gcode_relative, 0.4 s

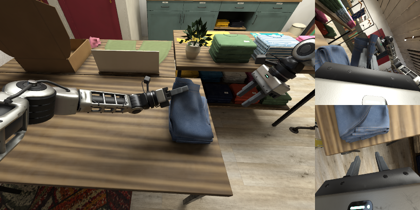R 469 -336 981, 2 42 -91, 100 -5 0, 44. L 509 -109 995, 26 -95 15, -65 -7 76, 6. Base. Head 0 49. Camera 118 0 1342, 66 0 -75, 0 -100 0

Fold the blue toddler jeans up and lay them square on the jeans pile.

T2 G91 G1 X19.5 Y-1.6 Z-29.1 A1.7 B10.3 C1.7 S5.2
